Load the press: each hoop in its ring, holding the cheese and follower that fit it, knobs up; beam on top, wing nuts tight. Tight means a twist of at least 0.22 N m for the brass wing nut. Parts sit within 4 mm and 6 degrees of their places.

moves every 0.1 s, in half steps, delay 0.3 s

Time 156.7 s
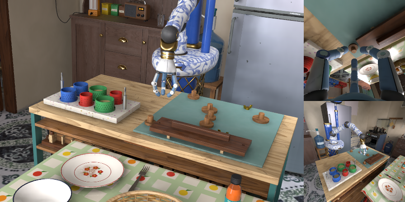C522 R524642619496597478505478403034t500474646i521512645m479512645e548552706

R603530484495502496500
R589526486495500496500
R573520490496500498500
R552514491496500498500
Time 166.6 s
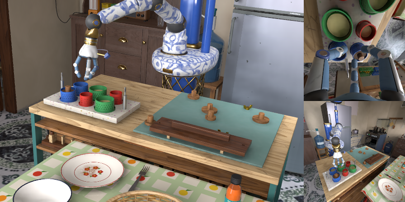C522 R433640658487598484433479428039t500472646i524514647m477514647e503556711

R624512534507494496500e579456517
R623512533507494496500
R622512531507494496500
R622512534507492496500
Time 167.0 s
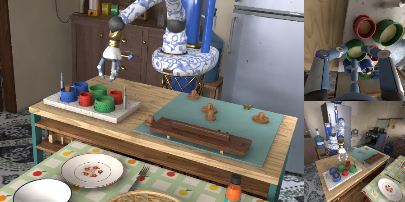C522 R460643666490599487437483424039t500472646i524514647m476514647e522541714

R622512534507492496500
R623514533507494496500
R623514533508494497500
R621512532507492496500
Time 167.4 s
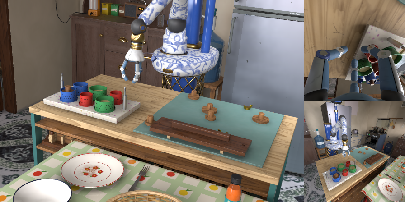C522 R487646673492599490441487420039t500472646i524514647m476514647e537532720

R621512532507494496500e557486531
R619512533507494496500e559490530
R621512532505492497500
R618512532505494497500
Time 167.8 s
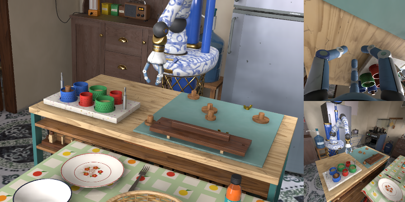C522 R514649681495600494445492417039t500472646i524514647m476514647e549527728

R613512532506494494500
R607512529504494495500
R592514525505494497500
R574516520
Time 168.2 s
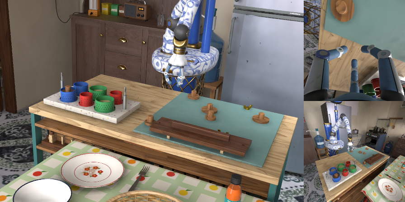C522 R541651688497600497449496414039t500472646i524514647m476514647e562525735

R549518513501498497500
R530516509501498497500
R515510504
R507506500
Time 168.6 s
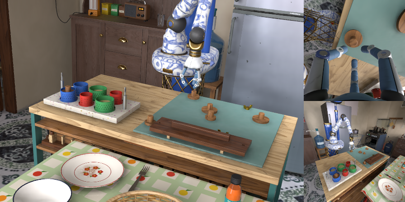C522 R560655693499600500452499412039t500472646i524514647m476514647e570526740

hold
hold
hold
R497514499
